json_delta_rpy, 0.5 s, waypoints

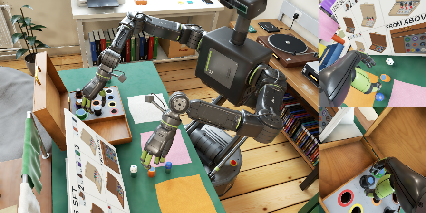R 629 -218 842, -4 1 -100, 100 3 -4, 46, tips 15 16 125, 23 77 125, 6 77 125, -10 40 66, -22 39 59. L 627 154 889, 0 -1 -100, -96 -28 0, 50, tips 15 -14 124, 24 -79 126, 6 -79 125, -10 -40 66, -21 -39 59. Base. Camera 991 526 1635, -51 -51 -69, -76 65 8

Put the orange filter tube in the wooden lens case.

{"right": {"position": {"x": -1.1, "y": -0.9, "z": 35.8}, "rotation": {"roll": 0.0, "pitch": 0.0, "yaw": 1.0}, "grip": 0.45, "thumb": {"thumb_x": 0.0, "thumb_y": 1.7, "thumb_z": 0.0}, "index": {"index_x": 0.0, "index_y": -1.4, "index_z": 0.0}, "middle": {"middle_x": 0.0, "middle_y": -1.2, "middle_z": 0.0}, "ring": {"ring_x": 0.0, "ring_y": -0.1, "ring_z": 0.9}, "little": {"little_x": 1.0, "little_y": 0.0, "little_z": 0.1}}, "left": {"position": {"x": -1.0, "y": -1.2, "z": -16.1}, "grip": 0.51, "thumb": {"thumb_x": 0.2, "thumb_y": 0.0, "thumb_z": -0.4}, "index": {"index_x": 0.0, "index_y": 0.7, "index_z": 0.0}, "middle": {"middle_x": 0.1, "middle_y": 0.8, "middle_z": -0.5}, "ring": {"ring_x": -0.1, "ring_y": -0.1, "ring_z": -0.5}, "little": {"little_x": 0.6, "little_y": -0.1, "little_z": 0.7}}}
